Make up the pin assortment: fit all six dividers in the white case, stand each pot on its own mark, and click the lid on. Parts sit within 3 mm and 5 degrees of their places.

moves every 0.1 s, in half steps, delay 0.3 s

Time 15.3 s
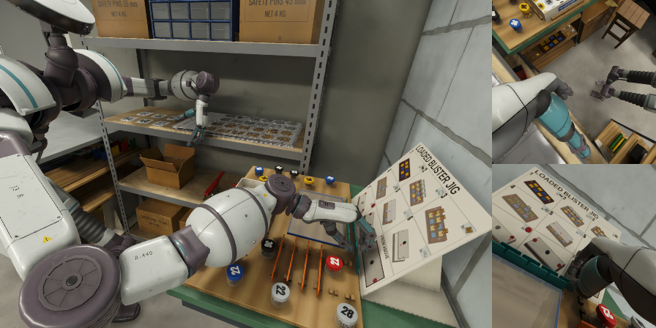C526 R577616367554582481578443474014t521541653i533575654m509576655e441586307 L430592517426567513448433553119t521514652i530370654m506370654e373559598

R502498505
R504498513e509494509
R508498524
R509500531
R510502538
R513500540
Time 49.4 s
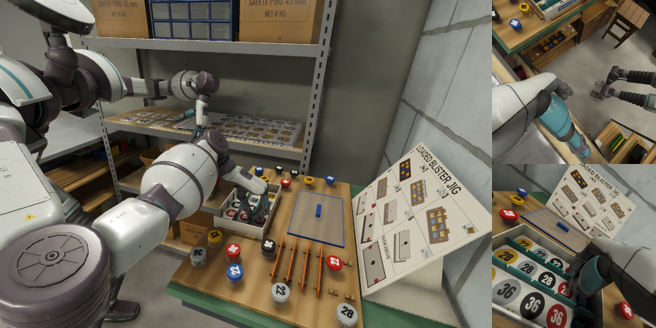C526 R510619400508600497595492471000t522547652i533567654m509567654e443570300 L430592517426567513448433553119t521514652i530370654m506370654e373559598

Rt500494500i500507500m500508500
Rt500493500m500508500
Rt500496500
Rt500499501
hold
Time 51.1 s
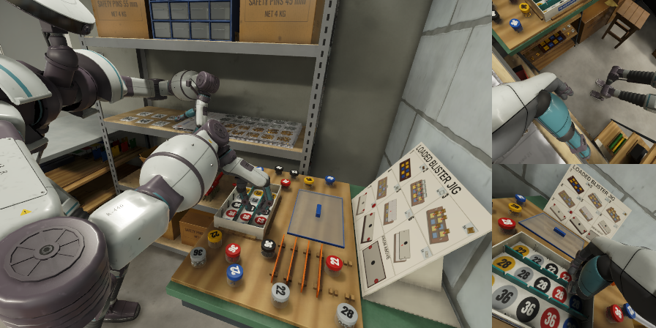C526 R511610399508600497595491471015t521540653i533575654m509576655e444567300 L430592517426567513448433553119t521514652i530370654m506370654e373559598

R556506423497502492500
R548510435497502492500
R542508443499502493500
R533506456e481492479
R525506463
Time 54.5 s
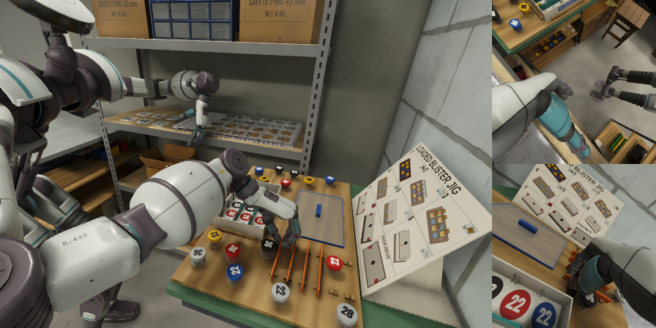C526 R529619373516598493593482469000t521548653i533567654m509567655e432566288 L430592517426567513448433553119t521514652i530370654m506370654e373559598

R500450500
R499426502500498500500
R496418503500494500500e503462490
R491428513501482503500
R483448525501472503500
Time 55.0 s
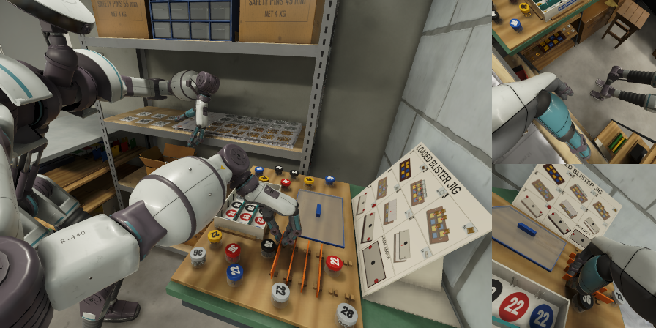C526 R529615373517598494593482469000t521549653i533566655m509566654e432564288 L430592517426567513448433553119t521514652i530370654m506370654e373559598

R478470536500464504500
R477484538500462504500
R477492538500462504500
R476498539501462503500e488490487
R476500539501462503500e491488491
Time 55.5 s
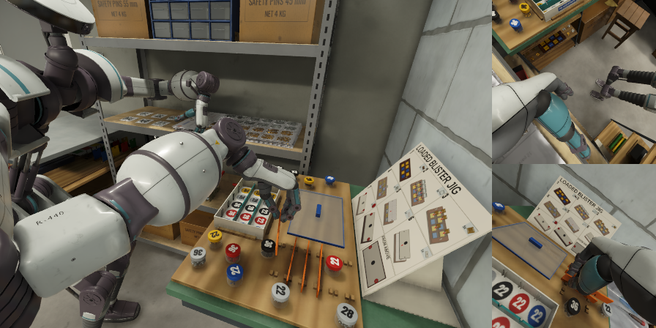C526 R526600378516599496598484485000t521549653i533566655m508566654e432557285 L430592517426567512448433553119t521514652i530370654m506370654e373559598

R476500539502460505500
R476500539502460505500
R476502539502462505500
R476502539501462503500
R476500539501462503500
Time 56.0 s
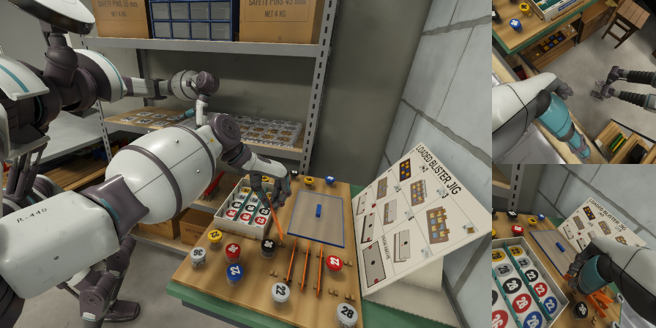C526 R520598388513599501597487518000t521549653i533566655m508566654e429555283 L430592517427567513448433553119t521514652i530370654m506370654e373559598

R476502539500460504500
R475500541502460505500e510492507
R475502541502462505500e512490508
R476500539502462505500
R478500540500462504500
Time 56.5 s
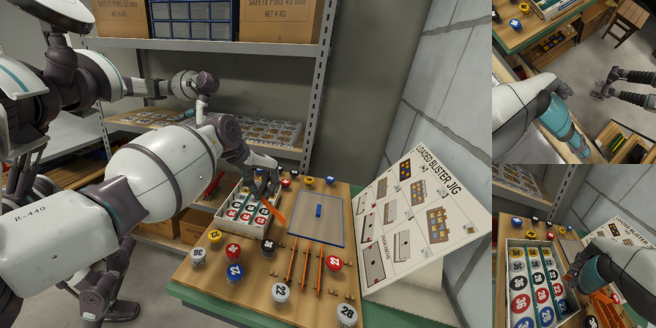C526 R514599398509599504586490550000t521549653i533566655m508566654e430554283 L430592517426567513448433553119t521514652i530370654m506370654e373559598

R477500542500462504500
R475502541500462504500
R475502541502460505500
R475502541502460505500
R477504542500462504500e529502528
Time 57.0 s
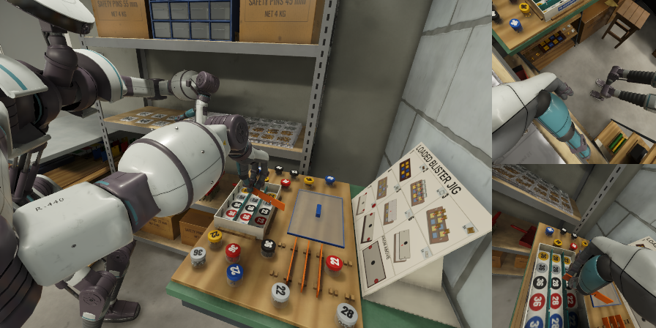C526 R508599409504600507565492575000t521549653i534566655m508566654e434553286 L430592517426567513448433553119t521514652i530370654m506370654e373559598

R472510547500468504500
R471516548498476504500
R477524538499486502500
R487526522
R495520506
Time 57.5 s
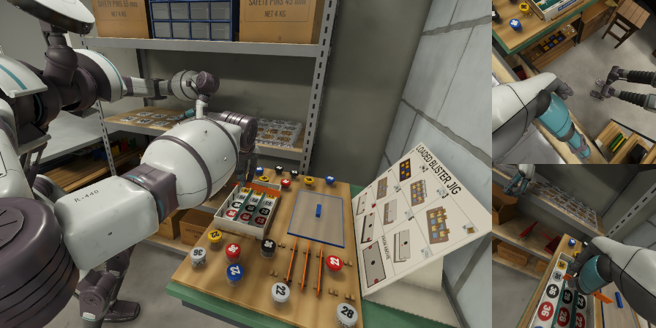C526 R502600420498600507538494592000t521549653i533566655m508566654e440554292 L430592517426567513448433553119t521514652i530370654m506370654e373559598

R497508501502500501500t502522491m499489495
hold
R500500500
hold
R500506500
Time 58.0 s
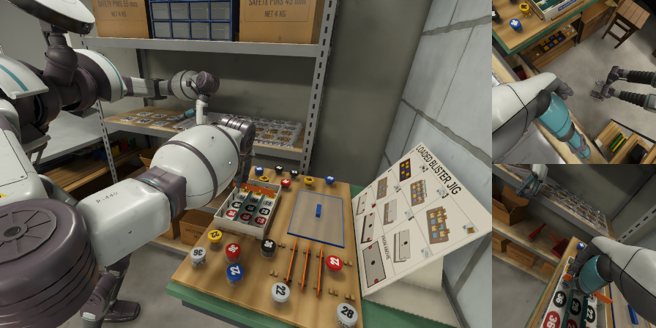C526 R498604425497600507532494595000t521549653i534566655m508566654e443558296 L430592517426567513448433553119t521514652i530370654m506370654e373559598

R500514500499500502500
R500522500
R500522500
R503516499
R508508497
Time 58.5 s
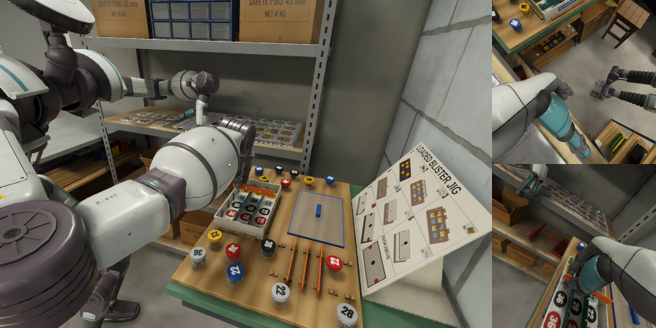C526 R498606425496600507532494595000t521549653i534566655m508566655e443558296 L430592517426567513448433553119t521514652i530370654m506370654e373559598

R508502497
hold
R500502500501500498500
R499504502500500496500
R497508501499500493500
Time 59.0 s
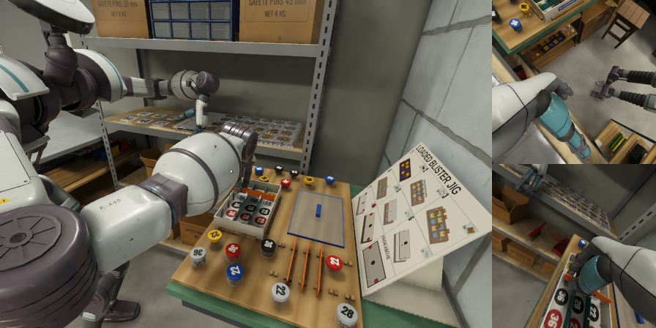C526 R499609425496600507532495595000t521549653i534566655m508566655e443560296 L430592517426567513448433553119t521514652i530370654m506370654e373559598

R497508501497500492500e499494497
R498508499496500494500
hold
hold
hold
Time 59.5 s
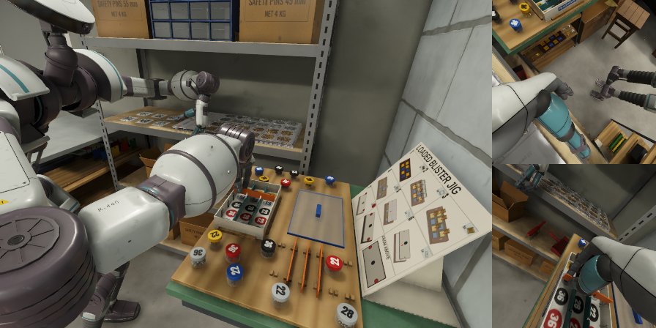C526 R499610425500600506532494595000t521549653i534566655m508566655e442560296 L430592517426567513448433553119t521514652i530370654m506370654e373559598

R498504499501500498500
R498506499500498496500
R498512499
R500514500
R500520500
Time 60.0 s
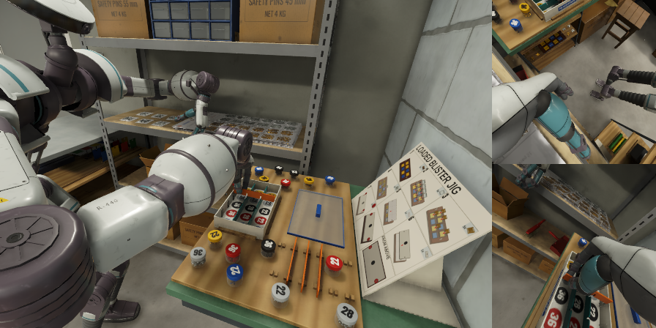C526 R499611425502600506532494595000t521549653i534566655m508566655e442560296 L430592517426567512448433553119t521514652i530370654m506370654e373559598

R500520500
R500522500
R500520500
R500518500
R500514500
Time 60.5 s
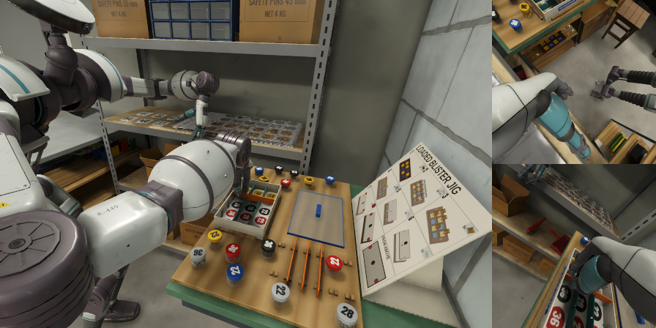C526 R499615425503600505531494595000t521549653i534566655m508566655e442561295 L430592517426567513448433553119t521514652i530370654m506370654e373559598

hold
hold
Rt501516494i498491496m500492496
Rt500506498i499497499m500497499
Rt500499500i500501500m500501500
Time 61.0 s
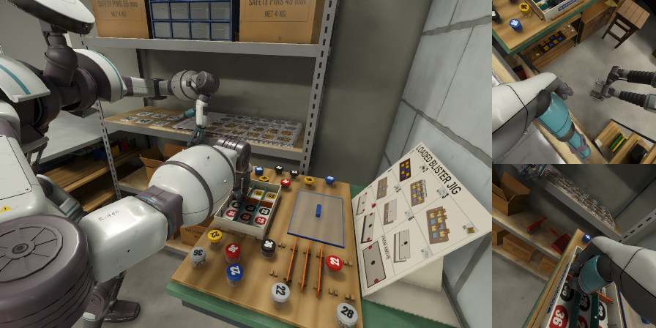C526 R499618425503600505531494595000t521549653i534566655m508566655e441563296 L430592517427567513448433553119t521514652i530370654m506370654e373559598

hold
Ri500501500m500501500
Rt500500499i500501500m500501500
Rt500498500i500503500m500503500
Rt500493500i500509500m500508500
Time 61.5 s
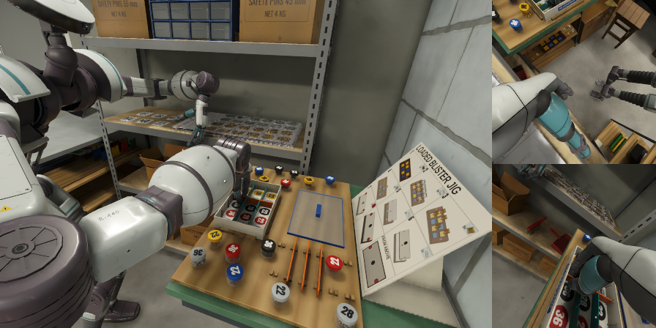C526 R499619425503600505531494595001t521547653i534568655m508568655e441563296 L430592517426567513448433553119t521514652i530370654m506370654e373559598

Rt501492500i500510499
Rt501495501i500506500m500505500
Rt500499500i500501500
hold
Rt500501500
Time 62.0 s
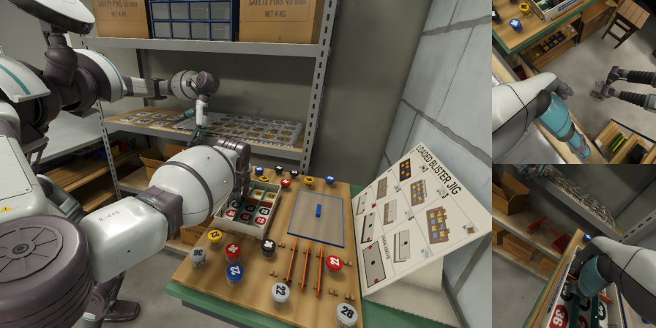C526 R499619425503600505531494595015t521540653i533576654m508575655e441563296 L430592517426567513448433553119t521514652i530370654m506370654e373559598

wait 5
R500496500
R500474500
R501448498500502500500e504470493
R507428486501504498500
R514428471500510500500
R524450456501520498500
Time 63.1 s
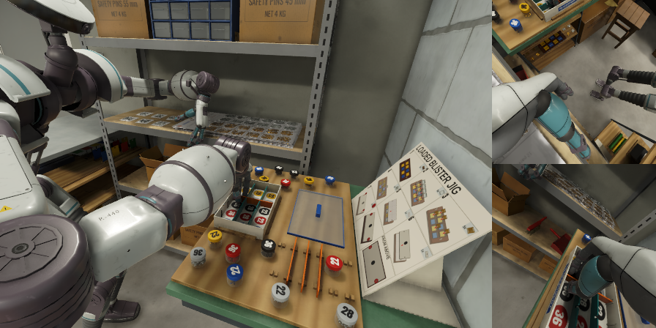C526 R499617425503600505531494595015t521540653i533576654m508576655e441563296 L430592517426567513448433553119t521514652i530370654m506370654e373559598

R529476447503532499500
R529496445501538498500
R529500447502540496500
R527502451502540496500
R525504450502540496500e470496474
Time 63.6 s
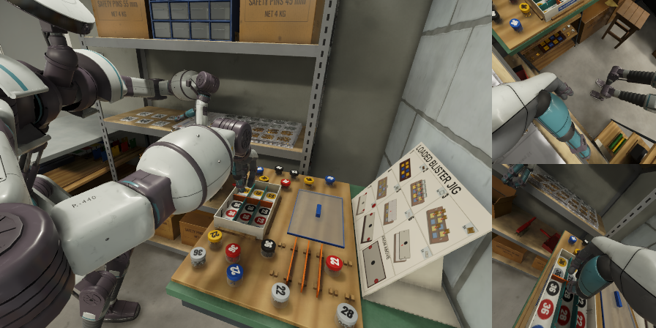C526 R503603417505600506543493590015t521540653i533576654m508576655e438556290 L430592517426567512448433553119t521514652i530370654m506370654e373559598

R527504451502540496500e475498479
R528504449502542496500e478500482
R525504450502542496500
R527502451500540496500
R527502451500540496500
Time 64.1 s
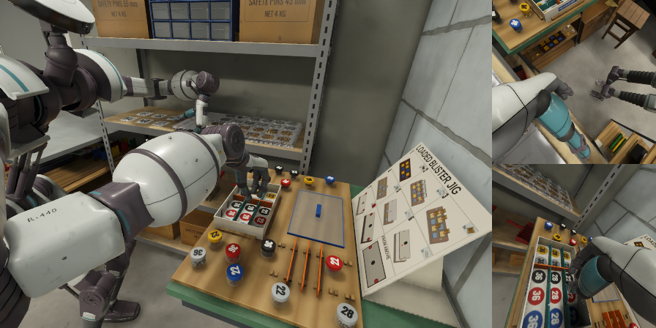C526 R510603404509599505571490570015t521540653i533576654m508576655e430555283 L430592517427567512448433553119t521514652i530370654m506370654e373558598

R526502453501540498500
R526504453501540498500
R527504451500540496500
R527504451500540496500e498504499
R527504451500540496500e500502500
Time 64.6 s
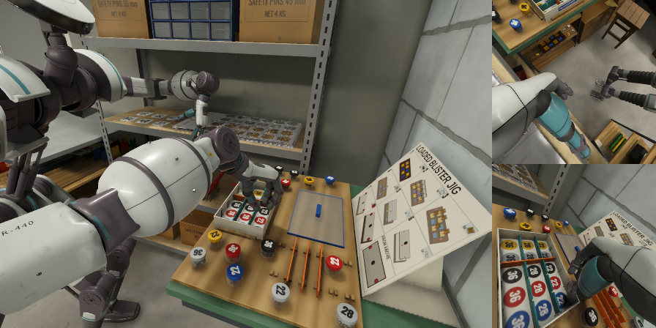C526 R516604391512599503591488540015t521540653i533576654m508576655e426557280 L430592517426567512448433553119t521514652i530370654m506370654e373559598

R527502451501542498500e504504504
R527502451501542498500e507506508
R527504451499540497500
R529504452499540497500
R530504448499538497500
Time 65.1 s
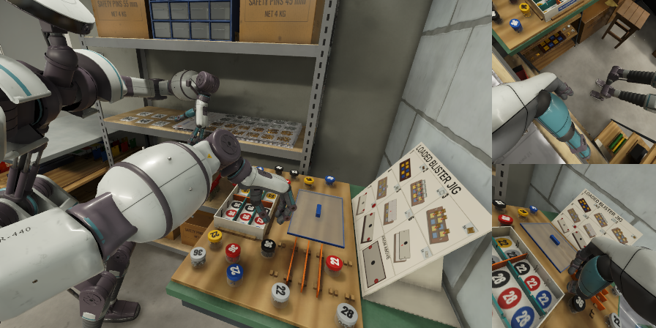C526 R523605379515599499599485506015t521540653i533576654m508576655e425558280 L430592517427567513448433553119t521514652i530370654m506370654e373559598

R532504445499534497500
R529504445499522497500
R525504454e493492492
R514502471500504500500
hold
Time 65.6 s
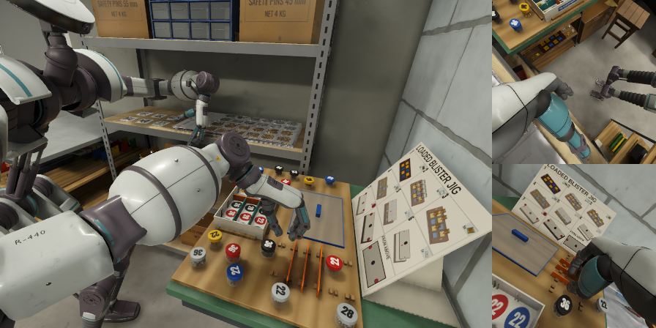C526 R530606365516599495595483473015t521540653i533576654m508576655e427560282 L430592517426567513448433553119t521514652i530370654m506370654e373559598

hold
hold
hold
R500520500i500499500m501499499
R500538500
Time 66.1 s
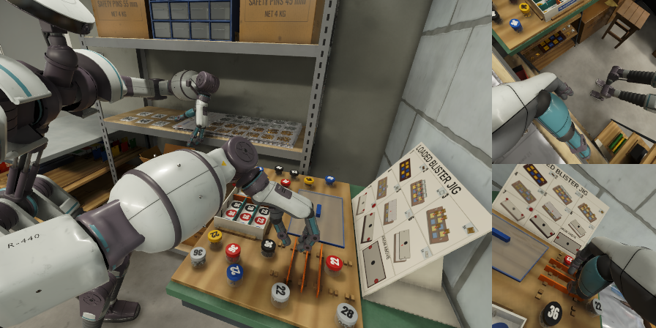C526 R533606359516598494593482468015t521540653i533576654m508576655e426559281 L430592517426567513448433553119t521514652i530370654m506370654e373559598

R500552500
R502550501
R500544500
R500534500
R500518500
